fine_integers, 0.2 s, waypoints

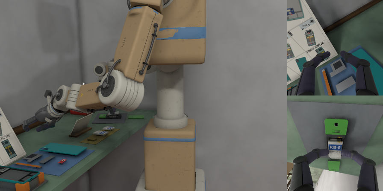R 326 -406 26, -23 -3 -97, 13 -99 -1, 27, tips 0 -22 131, 0 21 131. L 479 133 109, 75 -35 -57, -57 -78 -26, 26, tips 0 22 146, 0 -21 146. Base. Camera -101 1196 456, 16 -97 -20, -99 -16 -3
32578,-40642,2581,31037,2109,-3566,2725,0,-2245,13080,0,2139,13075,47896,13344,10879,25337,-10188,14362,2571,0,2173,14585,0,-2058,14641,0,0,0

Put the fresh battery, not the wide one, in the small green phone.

32564,-40648,2558,31011,2169,-3491,1258,0,-446,12080,0,-461,11475,47902,13365,10882,25325,-10178,14372,2619,0,2176,14581,0,-2051,14640,-2,6,4
